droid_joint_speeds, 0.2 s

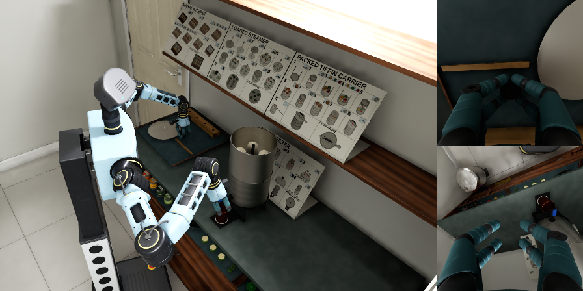R joints 126 90 -107 137 -90 91 137, 383 -310 333, 29 0 -96, 1 100 0, 30, tips 19 -23 131, 19 23 131, -19 23 131, -19 -23 131. L joints 74 70 -103 69 -85 62 104, 455 516 62, 0 0 -100, -26 97 0, 3, tips 20 10 128, 19 -10 130, -19 -13 130, -19 15 131. Torso joints 816. Base. Camera 33 -1117 1317, 29 73 -62, 94 -34 5

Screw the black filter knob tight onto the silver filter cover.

[0.00, 0.00, 0.00, 0.00, 0.00, 0.00, 0.00, 0.73, 0.000, 0.000, 0.000, 0.000, 0.000, 0.000, 0.000, 0.000, 0.000, 0.000, 0.000, 0.000, 0.11, 0.30, 0.07, 0.09, 0.00, 0.17, 0.41, 1.00, 0.000, 0.000, 0.000, 0.000, 0.000, 0.000, 0.000, 0.000, 0.000, 0.000, 0.000, 0.000, 0.000, 0.000, 0.000, 0.00]
